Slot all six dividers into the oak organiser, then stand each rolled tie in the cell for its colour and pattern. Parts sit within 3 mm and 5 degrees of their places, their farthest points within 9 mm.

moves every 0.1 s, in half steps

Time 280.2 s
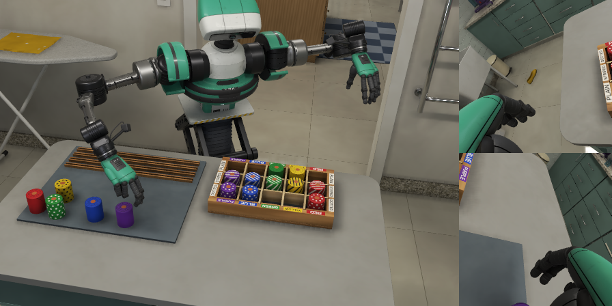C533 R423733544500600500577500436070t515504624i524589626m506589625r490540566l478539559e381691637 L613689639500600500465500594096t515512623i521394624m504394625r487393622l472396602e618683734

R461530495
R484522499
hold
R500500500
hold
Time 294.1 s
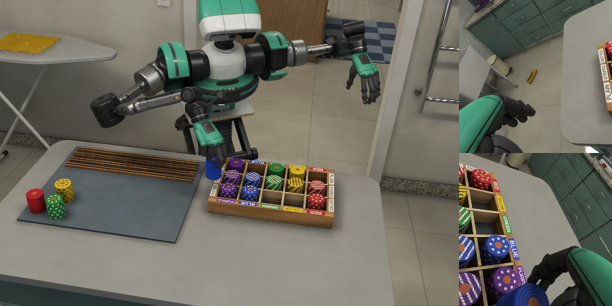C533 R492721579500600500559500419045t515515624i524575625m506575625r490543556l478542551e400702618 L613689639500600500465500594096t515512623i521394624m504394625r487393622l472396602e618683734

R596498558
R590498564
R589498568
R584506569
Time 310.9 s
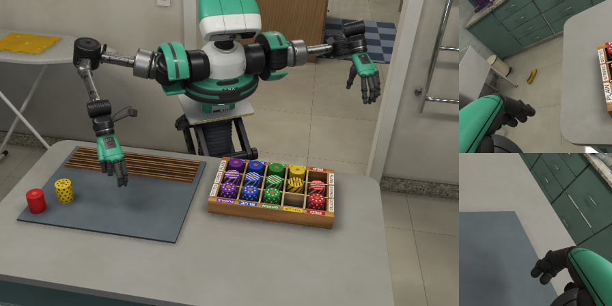C533 R413733570500600499543499410070t515504624i524589625m506589625r490540566l478539560e373671669 L613689639500600500465500594096t515512623i521394624m504394625r487393622l472396602e618683734

R384500505502500501500
R384500505
R384500505
R384500505500500500500
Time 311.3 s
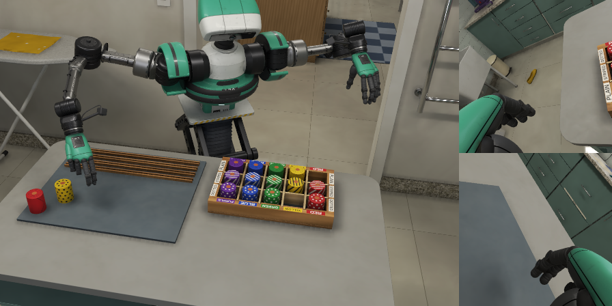C533 R385733571500600500543500410070t515504624i524589625m506589625r490540566l478539560e372672674 L613689639500600500465500594096t515512623i521394624m504394625r487393622l472396602e618683734

R391500505
R401502505
R429518503
R460530501
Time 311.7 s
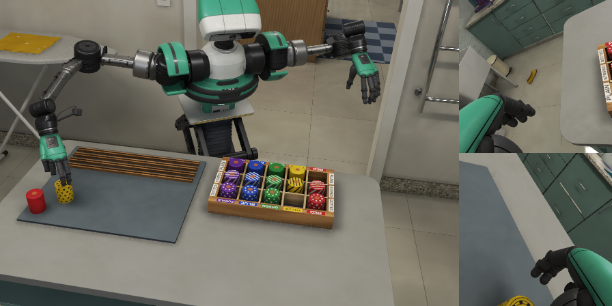C533 R367735572500600500543500410070t515504624i524589625m506589625r490540566l478539560e371675673 L613689639500600500465500594096t515512623i521394624m504394625r487393622l472396602e618683734

R483524501
R496508501500500500500
hold
hold
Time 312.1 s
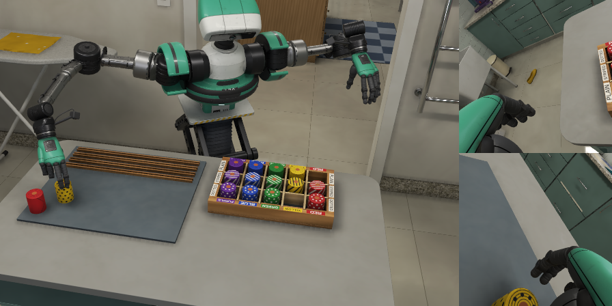C533 R366738572500600500543500410070t515504624i524589625m506589625r490540566l478539560e371676673 L613689639500600500465500594096t515512623i521394624m504394625r487393622l472396602e618683734

R499512502t500504500i500496500m500497500
R499526504t500506500i500494500m500495500
R499530502
R500524500t500505500i500494500m500495500
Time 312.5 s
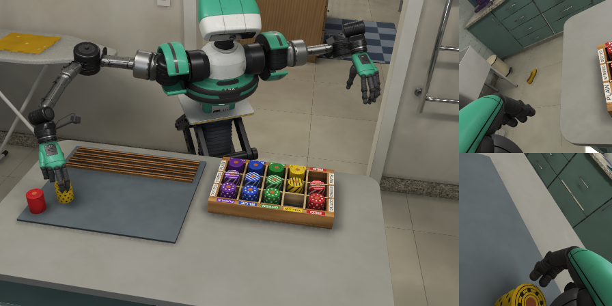C533 R366742572500600500543500410060t515510624i523584625m506585625r490540566l478539560e371677672 L613689639500600500465500594096t515512623i521394624m504394625r487393622l472396602e618683734

R502514501t500505500i500495500m500495500
Ri500495500m500495500
Rt499504500i500495500m500495500
Rt499504500i500495500m500495500
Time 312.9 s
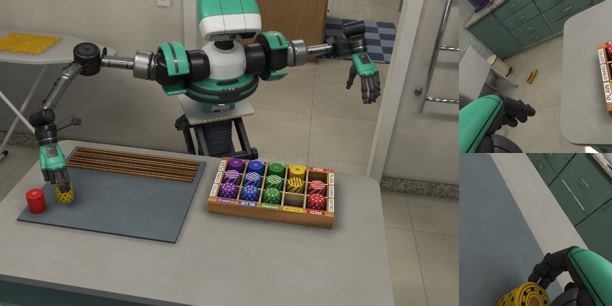C533 R366744573500600500543500410049t515514624i524578625m506579626r490540566l478539560e371677672 L613689639500600500465500594096t515512623i521394624m504394625r487393622l472396602e618683734

Rt500504500i500495500m500495500
Rt501500500i500501500m500499500
Rt501506500i500499500m500498499r500500499l501500499
Rt501511499i500497500m500496499r500500497l501500497
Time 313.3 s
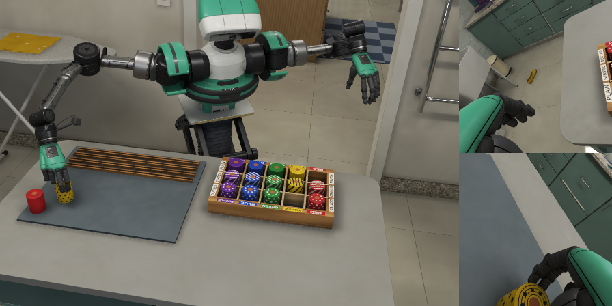C533 R366744573500600500543500410048t515515625i524577625m506577625r490540566l479539559e371677672 L613689639500600500465500594096t515512623i521394624m504394625r487393622l472396602e618683734

Rt500514498i499494499m500494498
Rt500512498r500500497
R500496500t500513498i499492499m500492498r500500497l501501497
R500490500
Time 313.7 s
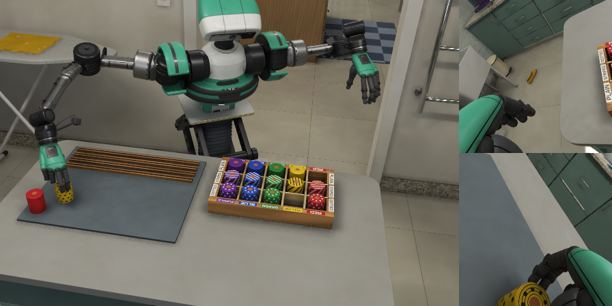C533 R366743572500600500543500410046t515516624i523576625m506577625r490540562l479539556e371677672 L613689639500600500465500594096t515512623i521394624m504394625r487393622l472396602e618683734

R500472500r500500497
R500452500r500500497l500500498
R504424501
R513406500r500501497l500500498
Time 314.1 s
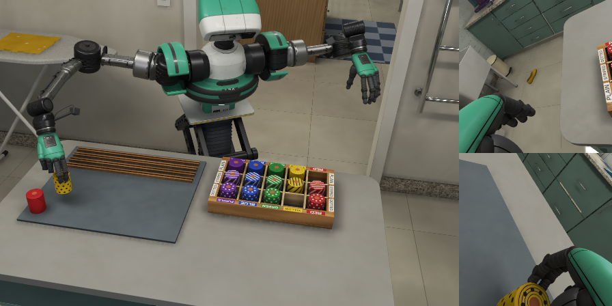C533 R367731572500600500543500410045t515516624i524576625m506577625r490540559l479540553e371676674 L613689639500600500465500594096t515512623i521394624m504394625r487393622l472396602e618683734

R546418496
R580448495
R601474494r499501499l500501499
R610490493
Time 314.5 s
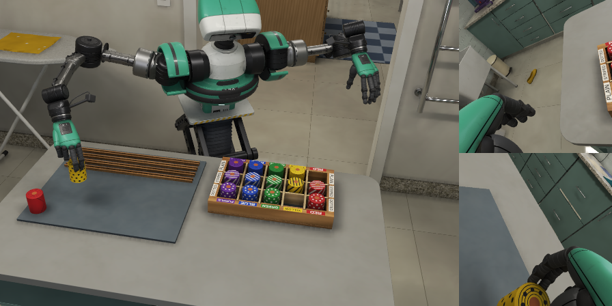C533 R384721571500600500543500410045t515516624i524576625m506577625r490541557l479540552e372672675 L613689639500600500465500594096t515512623i521394624m504394625r487393622l472396602e618683734

R612498494
R612500494r500501499l500501499
R612500494
R612500494e500504468
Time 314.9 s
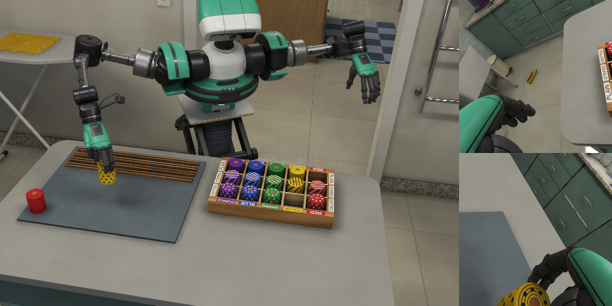C533 R404721570500600500543500410045t515516624i524576625m506577625r490542556l478541551e373669672 L613689639500600500465500594096t515512623i521394624m504394625r487393622l472396602e618683734

R610500493
R610498493
R612500494
R612498494
